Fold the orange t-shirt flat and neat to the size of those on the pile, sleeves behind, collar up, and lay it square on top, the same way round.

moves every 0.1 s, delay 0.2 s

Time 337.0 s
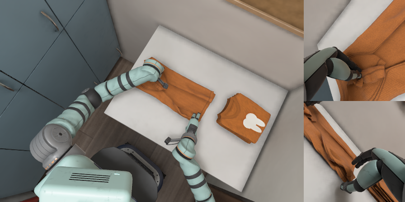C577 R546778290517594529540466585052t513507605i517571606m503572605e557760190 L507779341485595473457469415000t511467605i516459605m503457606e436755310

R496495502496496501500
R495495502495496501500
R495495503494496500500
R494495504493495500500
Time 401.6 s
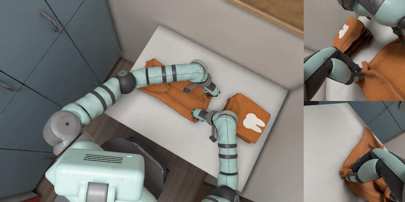C577 R552784296500600500418500558003t512528606i519543606m504545606e571750213 L567777321506600503412504547000t512472605i518461604m503462604e474733322

Rt501517495i499492497m500496497
Rt502523492i498488495m500495496
Rt502525491i498488495m500494497
hold
hold
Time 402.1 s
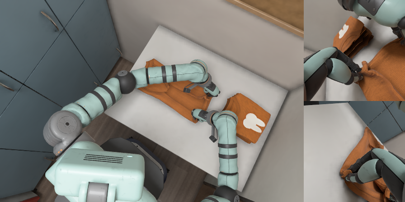C577 R552784295500600500418500558001t512528606i517541605m503543605e571750213 L567777321506600503412504547000t512472605i518461604m503462604e474733322

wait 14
R499498500 L498498500
R498495500 L498497500
R496491501 L498496501
R496488501 L497495501
R495486501 L496495500500500499500
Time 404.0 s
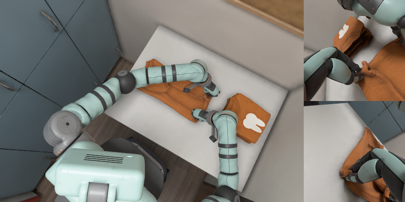C577 R552783296500600500418500558000t512529606i517541605m503543605e571750213 L567776322506600503412504547000t512472605i518461604m503462604e473733322

R495486501500501500500 L496495500
R496486501 L496495500
R496487501 L497495500
R496490501 L498496500499500499500
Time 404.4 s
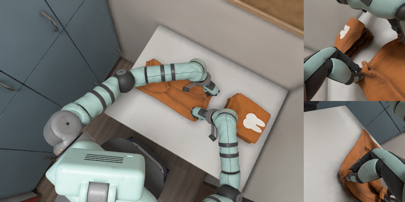C577 R550777296500600500419500559000t512529606i517541605m503542605e573747214 L566775322507600503412505547000t512472605i518461604m503462604e472733324

R497492501 L498497500
L498498500
R499497499
hold
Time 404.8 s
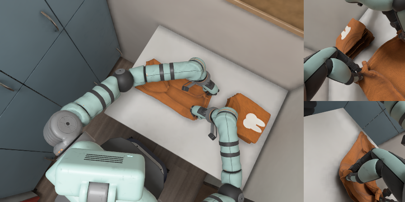C577 R549774297500600500419500559000t512529606i517541605m503542605e574746215 L566774322508600502412506547000t512472605i518461604m503462604e471734324

hold
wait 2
R497495501500501500500 L496494501
R495491502 L494490502
R493489503 L493489503500500499500
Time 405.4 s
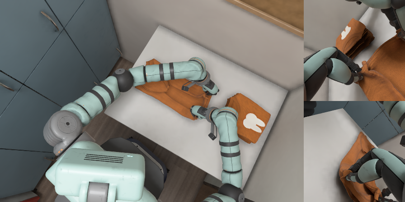C577 R549773297500600500419500559000t512529606i517541605m503542605e574746215 L566774322507600502412506547000t512472605i518461604m503462604e471733324

R493488503500501500500 L492488503
R492487504 L491487505500500499500
R491486504500501500500 L491486505500500498500
R490486505500501500500 L489486506
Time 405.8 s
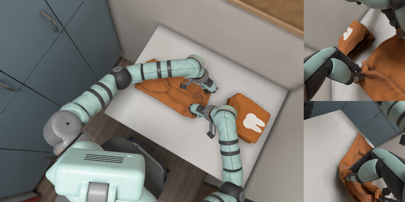C577 R547769299500600500420500560000t512529606i517541605m503542605e575743218 L563769324509600502412507547000t512472605i518461604m503462604e467733327

R488487506500502500500 L487487507500500499500
R486488507 L486488508499500498500
R485488508501501499500e494498513 L485489508499500498500
R484489509 L483489509499500498500
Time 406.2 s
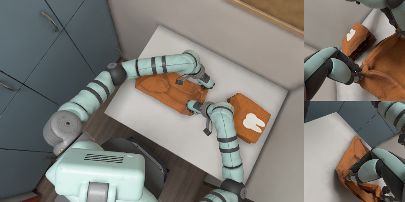C577 R542764301500600500421500562000t511529606i517541605m503542605e575741222 L558764328511599502412509547000t512472605i518461604m503462605e462732331

R482489509501501498500 L481489511499500497500
R480489510501501498500 L479490511498500497500
R479489511502501498500 L479489512498500498500
R478490512502500498500 L478490512498500498500
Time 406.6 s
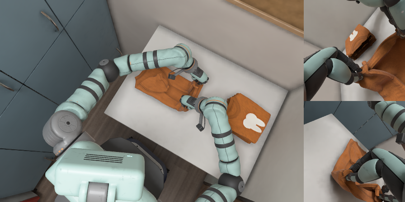C577 R535759306503600501422502563000t511529606i517541605m503542605e572739228 L551760332515599500412513546000t512472605i518461604m503462605e453733335

R478491512501500498500 L477491513498500497500
R478493512501501498500 L477494513
R477495512501501498500 L477495513499501498500
R478496512501501498500e485499518 L478497512498501497500
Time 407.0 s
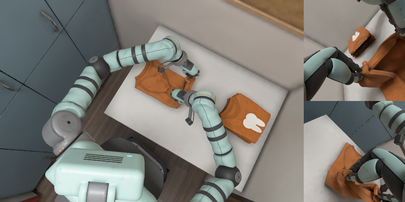C577 R525756312506600502423503563000t511529606i517541605m503542605e568736236 L541756338519598497413518546000t512472605i518461604m503462604e443733337

R479499512501501497500e484500517 L478499512498500497500
R479502512501501497500e484498516 L478501513498500497500
R479503511501501497500 L478503513498500497500
R479505511501501496500e486493515 L479506512498500497500
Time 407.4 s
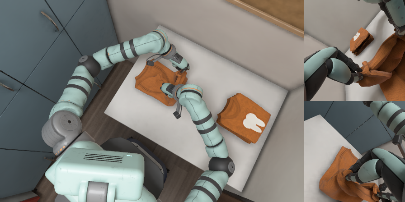C577 R516756318510599503424506565000t511529606i517541605m503542605e562735244 L532756345523597495414523546000t512472605i518461604m503462604e434735338

R480507511500501496500e489490515 L480507511498500497500
R481508510500501497500e487493514 L480508511499500497500
R483508509501501497500 L482509510499500497500
R484507508501500497500 L484508509498500498500
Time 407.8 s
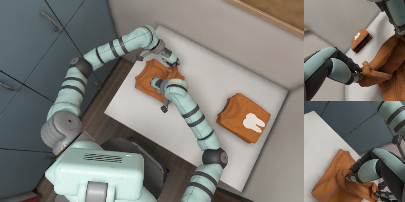C577 R507759324516599502425510566000t511529606i517541605m503542605e556732251 L522759351528596492415529545000t512472605i518461604m503462604e426738337

R485508507500500497500 L485508508498500498500
R487508506500500498500 L486509507499500498500
R488509505500500498500 L488509507499500498500
R490509505500500497500 L490509506499500498500
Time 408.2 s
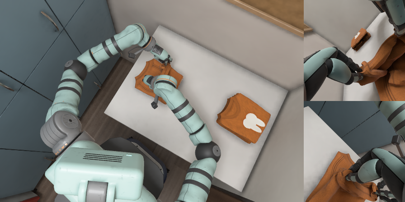C577 R500763328520598502426514566000t511529606i517541605m503542605e549731255 L515763355532594489417534544000t512472605i518461604m503462604e421740335

R491509504500500497500 L491509504499500498500
R492509503500500498500 L491509503499500498500
R492508503500500499500 L492509503
R494507502500500498500 L494508503500500499500
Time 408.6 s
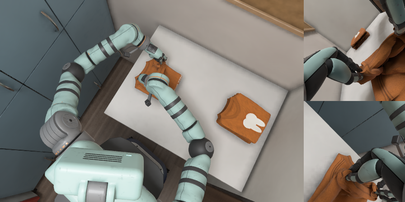C577 R496768331524597501427517566000t511529606i517541605m503542605e544732257 L511768358535593487418537543000t512472605i518461604m503462604e419743333

R496506501e495496504 L495506502
R497502500 L497502500500500499500
hold
hold
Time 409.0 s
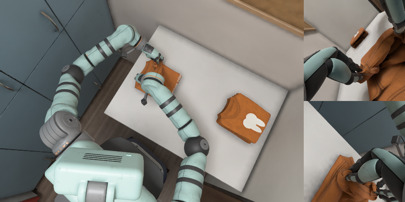C577 R493772332526596501427519566000t511529606i517541605m503542605e542731258 L508772360537592487419539543000t512472605i518461604m503462604e418744332

hold
hold
R501499498 L501499499
L502498498
R501498498
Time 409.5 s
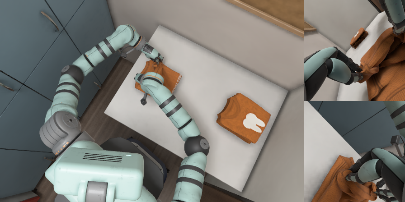C577 R493772332526597501427519566000t511529606i517541605m503542605e542731258 L508772360537592487419539543000t512472605i518461604m503462604e419744332

hold
hold
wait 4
R499501498499500500500 L500501499
R499503498499499500500e499495503 L500503499500500501500
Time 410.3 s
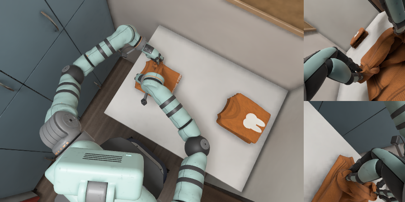C577 R494772332526597501427519566000t511529606i517541605m503542605e542731258 L509772360537592487419539543000t512472605i518461604m503462604e419744332

R498505499499499500500e500494503 L499505499501500502500
R499506499499499501500e498496503 L499507500
R499508499499499501500e498497502 L499508500501500502500
R498507499499499501500e497496503 L499506499
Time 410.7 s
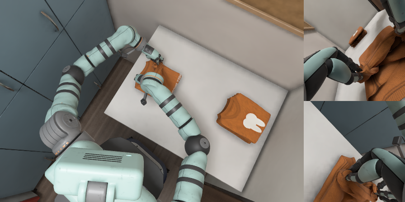C577 R493775332526597499426520565000t511529606i517541605m503542605e542729259 L508775360536593487418538543000t512472605i518461604m503462604e419745332

R498506499499499501500e497497503 L499505499501500502500
R499504499499499500500e498497503 L499504500
Re498498502
L500499498501500500500
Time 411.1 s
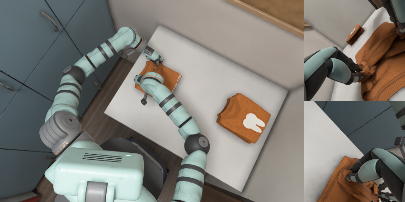C577 R492778332525597498425520563000t511529606i517541605m503542605e541728260 L508778360533594488417535544000t512472605i518461604m503462604e420745331

hold
hold
L500498499
hold
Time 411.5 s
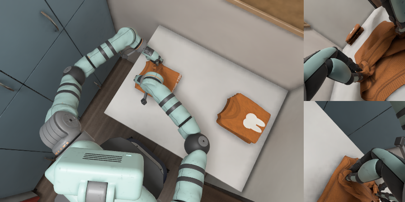C577 R492778332525597498425520563000t511529606i517541605m503542605e541728260 L508778360533594489417535544000t512472605i518461604m503462604e420745331

R500499498500500501500t502516495i500495498m500502499 L500498499500500501500t502488496i499504498m501498500
R500498498501500502500t501496499i501514502m500516501 L500498499501500502500t501505499i501482503m500482502
Rt501479499i501526501m500525501 L501497498502500503500t500520500i500468502m500470502
R501497498501500502500t502475499i500527500m500526501 L501496498502500503500t500525500m500469500
R501497498502500503500t501478499i500523498 L500496498502500503500t500520500i499481498m501480499
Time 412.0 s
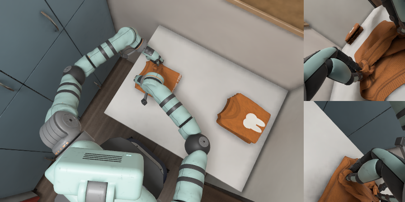C577 R492778332523597499425519563015t512526605i518551608m503555606e542728260 L508778360531595490416532545016t513476604i519448607m503447606e420744332

R501497499502500503500t500490499i500513498m500510499 L500497498502500504500i499491498
R501497499502500503500 L501497499502499504500t500503500
R500498498502500503500 L501497499503500504500m500499500
R500498498501500503500 L500496498503500504500m500499500
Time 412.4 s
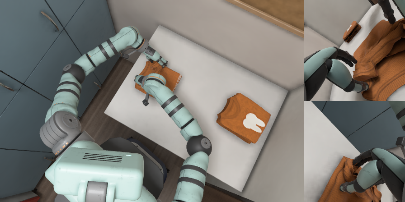C577 R492777332519598501424514564055t513505604i518573605m503573605e544730258 L508778360525596493414526545055t513495604i518428605m504427605e420743333

R501497498501500502500 L500496498502500504500
R500497498502500502500 L500497499502500503500
R500498499 L501497498501500502500
hold
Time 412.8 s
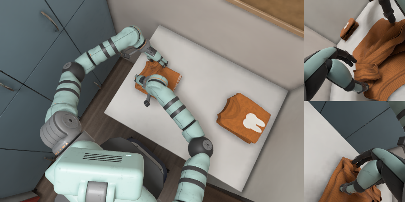C577 R492777332515599503424509564056t512505604i518574605m503574605e545731257 L508777361520598497413519546056t512495605i518427605m504426605e420741334

R500498498500500501500 L500498499501500501500
hold
L500498498500500500500
hold
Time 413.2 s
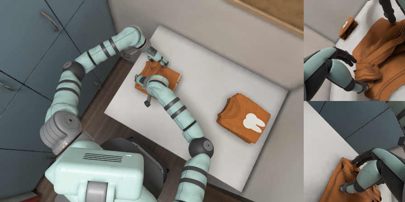C577 R492777332514599504424508564056t512505604i518574605m503574605e546731257 L508777360518598497413518546056t512495605i518427605m504426605e421740335

R501498499501500501500 L500498498501500502500
R502497499502499503500 L501498497502500504500
R503496498502499506500 L502497496503500505500
R504496498503499507500 L502497496503500507500
R504497499503499508500 L501497496504500508500
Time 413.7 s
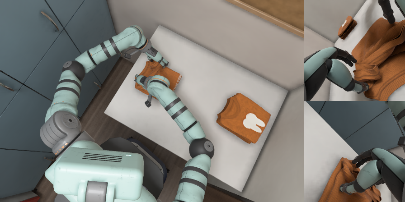C577 R493777332511599506423505564056t512505604i518574605m503574605e547733255 L508777360515599499412514546056t512495605i518427605m504426605e421739335

R504497500504499509500 L501497495505500509500
R505497500504499510500 L501498494505500510500
R505497500504498510500 L502498493505500510500
R505499502504498510500 L501499493504500510500
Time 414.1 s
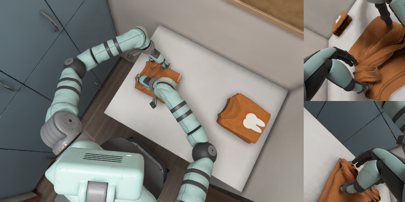C577 R494776333498599511422491562056t512505604i518574605m503574605e550737251 L508777359502600506412499547056t512495605i518427605m504426605e424736338

R506500504504498510500 L500500492504500510500
R505500503504497509500 L500500493504500509500
R503499501504498509500 L500499495503500508500
R498499502502499506500 L496498499502500505500
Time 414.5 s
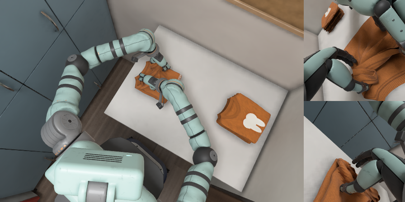C577 R496776335482597516423476559056t512505604i518574605m503574605e550741248 L508777356487598512413482546056t512495605i518427605m504426605e427732340

R493499503 L492498502
R490498504 L489499504
R488498505 L489498505
R489498505 L490498504
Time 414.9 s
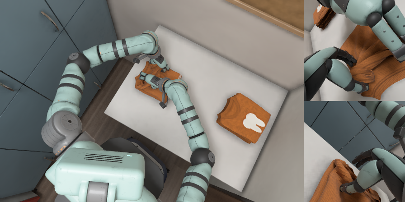C577 R494776336475595518424469557056t512505604i518574605m503574605e547742249 L506777357481597515414476546056t512495605i518427605m504426605e426731340

R492498503 L491498504
R492498502 L492498503
R493498503 L493498502
R493498503 L494498502
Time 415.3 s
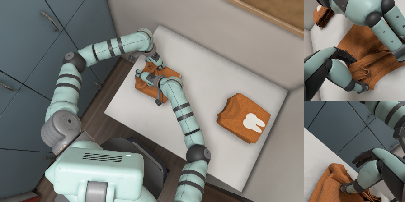C577 R490776339475595518424469557056t512505604i518574605m503574605e544741251 L501777359481597515414476546056t512495605i518427605m504426605e423730340

R494498502e497494505 L494498502
R495498501e499493505 L495498502
R496498500e499494504 L496498501
R498498500e499496503 L497498500
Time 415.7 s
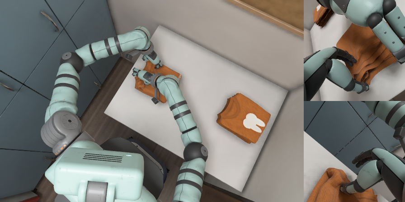C577 R487776341475595518424469557056t512505604i518574605m503574605e542739253 L499777361481597515414476546056t512495605i518427605m504426605e421730340

L499498499
hold
R500498498
hold
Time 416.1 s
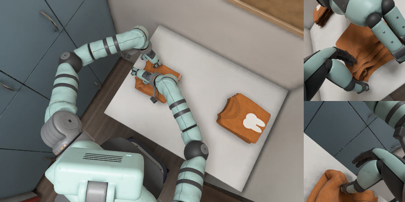C577 R486776341475595518424469557056t512505604i518574605m503574605e542738254 L498777361481597515414476546056t512495605i518427605m504426605e420730340

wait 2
R498498499 L498498500
R496498500e497495504 L496498501
R494498500e497493505 L494498502
R492498500e496494505 L493498503
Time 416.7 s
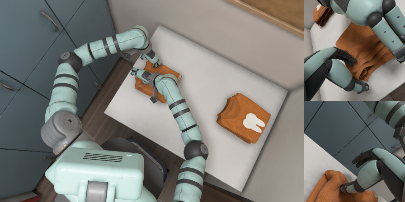C577 R485776342475595518424469557056t512505604i518574605m503574605e542737255 L497777362481597515414476546056t512495605i518427605m504426605e420730340

R491498501e494494506 L492498503
R491499502e493494506 L492497503
R492498502e493494506 L492496503
R493497501e494494505 L493495502
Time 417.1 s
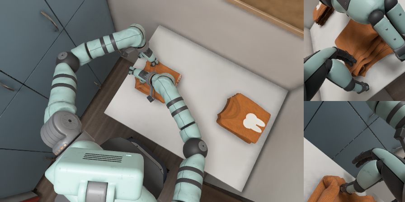C577 R481776343475595518424469557056t512505604i518574605m503574605e540735257 L494777364481597515414476546056t512495605i518427605m504426605e417729340

R494497501e494494505 L495495501
R495498500e495495504 L496495501
R497498499e497497502
hold
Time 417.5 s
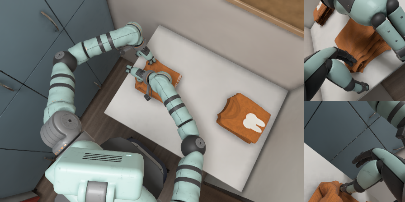C577 R479776344475595518424469557056t512505604i518574605m503574605e539732259 L491775365481597515414476546056t512495605i518427605m504426605e415728340

hold
R502495498500500499500 L500496498500499499500
R503491497499500497500e504489504 L500493498500498498500
R504489497498500496500e506484506 L500492498500498497500
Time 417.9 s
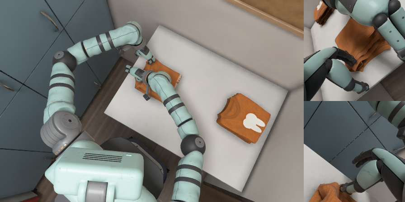C577 R479775344476595518423470557056t512505604i518574605m503574605e539731259 L491775365481597515414477545056t512495605i518427605m504426605e415728340

R506488497498500496500e506483506 L500492498500498497500
R507488496498500496500 L500491498500497496500
R508487496497500495500 L500490498500497496500
R510489496497500495500 L500491497500497496500
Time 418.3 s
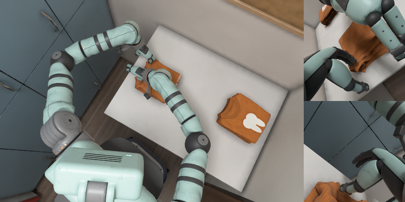C577 R481771343482597515422476558056t512505604i518574605m503574605e543724261 L491772365486598514411481542056t512495605i518427605m504426605e412727340

R511491495498500495500 L500492497500495495500
R513493495499500495500 L500493496500492496500
R516494494499500495500 L500493496500489497500
R518495493499500495500 L500494495501487497500
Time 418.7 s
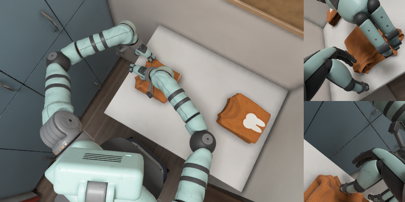C577 R487768342489599512420484558056t512505604i518574605m503574605e546719261 L491769364491599513407487534056t512495605i518427605m504426605e408727339

R519495493499500495500 L499495493501485497500
R521495494499500495500 L499495492501483497500
R522495494499500495500 L498495492501483496500
R522496494499500495500 L497495492501483496500e490503495
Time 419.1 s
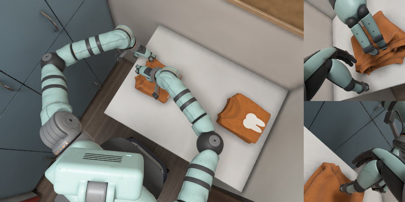C577 R495766340497599510420492559056t512505604i518574605m503574605e552716260 L491767362492599512401491512056t512495605i518427605m504426605e403726338

R521497495500500495500 L497496491501482497500
R520498497500500496500 L498497491501482497500
R519498498500500497500 L498497491501482497500
R519499499 L498498491500482497500
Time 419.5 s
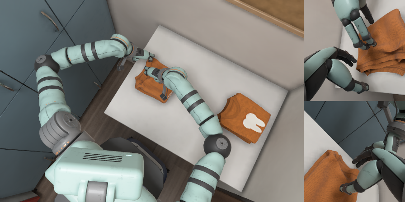C577 R505766338504599510419498559056t512505604i518574605m503574605e557714258 L490766359494599512401496484056t512495605i518427605m504426605e398727335

R518499501501500499500 L498498491500482497500
R518498502 L498498491500483498500
R516498502501500499500 L498498492500484498500
R514498502 L499498492501484497500
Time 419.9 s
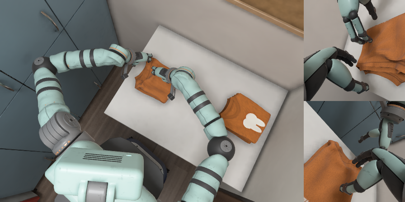C577 R513766339506599510419499559056t512505604i518574605m503574605e560714256 L489766355495599510409500458056t512495605i518427605m504426605e396728334

R513498502501500499500 L498498492501484498500
R511498502 L498499492500485498500
R509498502501500500500 L499499492500486498500
L498499492500487498500
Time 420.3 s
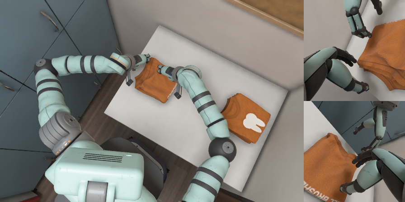C577 R519766340507599511419499559056t512505604i518574605m503574605e560714255 L488766353496599510422503438056t512495605i518427605m504426605e397731333

L498498493500487498500
R500499498 L499498493500488499500
L499498494501489499500
L499499494501490499500
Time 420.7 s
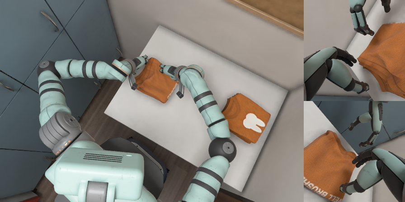C577 R520766341507599512419499559056t512505604i518574605m503574605e560715255 L487766350497600509436505423056t512495605i518427605m504426605e400734332

L499499494500492499500
L499498495500493499500
L499498496500494499500
hold
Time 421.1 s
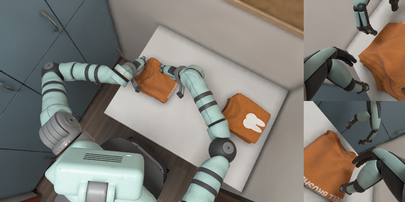C577 R521766341507599512419499559056t512505604i518574605m503574605e560715255 L487766348498600509447507416056t512495605i518427605m504426605e402737332

L500498498501499500500
hold
hold
hold
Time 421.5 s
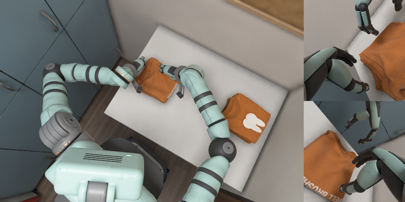C577 R520766341507599512419499559056t512505604i518574605m503574605e560715255 L487766348498599510450507414056t512495605i518427605m504426605e402738332

R501498498 L501498499
L502498499 B500500502
R502498498500501500500 L502498498 B500499503
R503498497 L503499498500501500500 B500499504
R504498496500501500500 L505498498 B500499505
R505499496500502500500 L505498498500501500500 B500499507
